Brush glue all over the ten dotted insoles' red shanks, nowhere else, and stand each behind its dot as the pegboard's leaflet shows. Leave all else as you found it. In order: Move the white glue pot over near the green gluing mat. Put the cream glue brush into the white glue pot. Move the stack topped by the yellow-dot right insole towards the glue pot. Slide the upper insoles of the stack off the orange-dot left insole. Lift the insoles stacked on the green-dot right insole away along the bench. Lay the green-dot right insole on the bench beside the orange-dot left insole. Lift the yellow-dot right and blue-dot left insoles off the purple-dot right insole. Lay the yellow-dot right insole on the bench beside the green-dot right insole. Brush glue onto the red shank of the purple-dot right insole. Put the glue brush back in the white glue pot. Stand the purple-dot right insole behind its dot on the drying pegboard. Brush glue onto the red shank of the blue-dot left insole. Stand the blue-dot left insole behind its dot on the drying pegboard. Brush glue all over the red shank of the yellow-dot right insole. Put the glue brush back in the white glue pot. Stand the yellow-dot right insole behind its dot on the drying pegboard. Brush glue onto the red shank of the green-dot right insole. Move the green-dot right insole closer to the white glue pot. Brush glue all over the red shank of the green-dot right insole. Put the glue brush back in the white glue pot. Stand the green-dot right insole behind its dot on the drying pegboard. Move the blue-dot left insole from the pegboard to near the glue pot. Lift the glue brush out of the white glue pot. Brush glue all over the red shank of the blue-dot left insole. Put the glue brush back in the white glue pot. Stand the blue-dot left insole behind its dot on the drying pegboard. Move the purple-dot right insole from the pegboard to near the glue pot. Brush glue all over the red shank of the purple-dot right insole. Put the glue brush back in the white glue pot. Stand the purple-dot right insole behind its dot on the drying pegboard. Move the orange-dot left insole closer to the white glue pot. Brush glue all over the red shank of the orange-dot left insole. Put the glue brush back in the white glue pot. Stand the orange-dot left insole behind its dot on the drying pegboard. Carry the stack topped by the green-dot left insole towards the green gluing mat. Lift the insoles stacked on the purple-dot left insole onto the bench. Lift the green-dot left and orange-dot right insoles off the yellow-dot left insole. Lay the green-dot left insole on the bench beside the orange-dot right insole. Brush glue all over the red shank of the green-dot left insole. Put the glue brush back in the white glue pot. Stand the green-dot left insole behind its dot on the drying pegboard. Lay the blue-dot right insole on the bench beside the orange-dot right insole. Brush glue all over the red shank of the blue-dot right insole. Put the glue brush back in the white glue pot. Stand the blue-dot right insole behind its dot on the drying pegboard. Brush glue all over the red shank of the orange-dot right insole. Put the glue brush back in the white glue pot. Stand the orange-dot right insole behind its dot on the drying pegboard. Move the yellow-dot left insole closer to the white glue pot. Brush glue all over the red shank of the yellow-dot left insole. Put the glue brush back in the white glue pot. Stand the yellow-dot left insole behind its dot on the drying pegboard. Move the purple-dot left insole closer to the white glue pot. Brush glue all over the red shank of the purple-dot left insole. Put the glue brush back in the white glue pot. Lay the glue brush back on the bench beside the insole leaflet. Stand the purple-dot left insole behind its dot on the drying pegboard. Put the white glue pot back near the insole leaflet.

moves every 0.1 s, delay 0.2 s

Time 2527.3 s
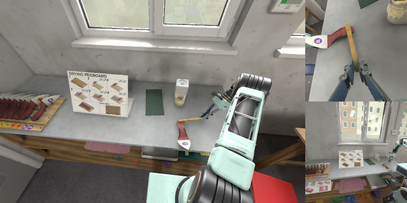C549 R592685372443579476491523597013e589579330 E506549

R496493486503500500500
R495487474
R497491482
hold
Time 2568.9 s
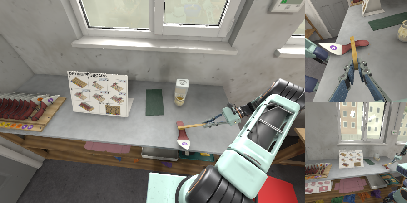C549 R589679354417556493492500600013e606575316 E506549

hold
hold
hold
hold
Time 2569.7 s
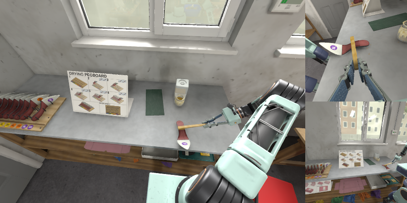C549 R590679353417555494492499600013e607575315 E506549

R520506473510501501500
R513506481507501501500
R506513491
R501519498
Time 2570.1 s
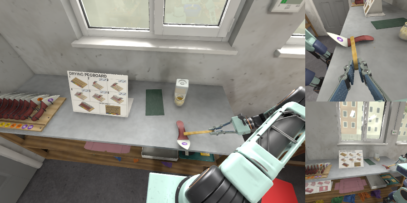C549 R598682343416554502493486599013e614575306 E506549

R490514500
R483506500500500499500
R488502500500500498500
R499502500500500498500
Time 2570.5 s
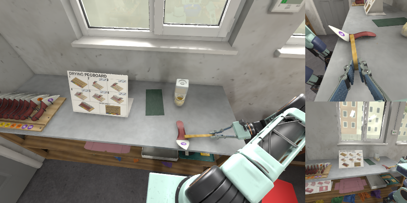C549 R598688340415553505494481598013e616579305 E506549

R511501500
R518500500500500499500
R522499501
R519500501
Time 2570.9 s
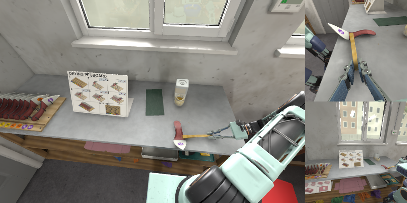C549 R596688340416555505494481598013e616578305 E506549

R503499500
R485497499
R477498500
R478500500
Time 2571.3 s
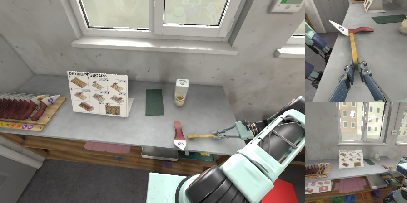C549 R604688340417555505494481598013e617581304 E506549

R488502500500500500500
R500502500500500499500
R511501500
R518500500500500499500
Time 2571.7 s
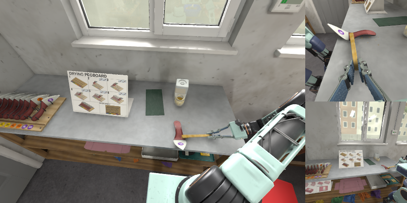C549 R596688340417556505494481598013e615576305 E506549

R522500500
R519500500
R502499500
R486497500
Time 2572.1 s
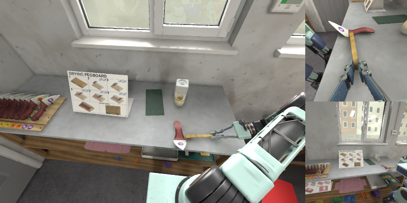C549 R602688340418556505494481598013e616579305 E506549

R477498500
R478500500
R488502500500500500500
R499502500500500499500
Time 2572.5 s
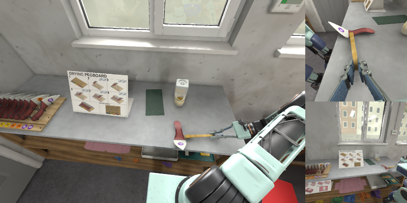C549 R599688340418557506494481598013e616576305 E506549

R510501500
R519500500
R523500500
R519500501500501499500
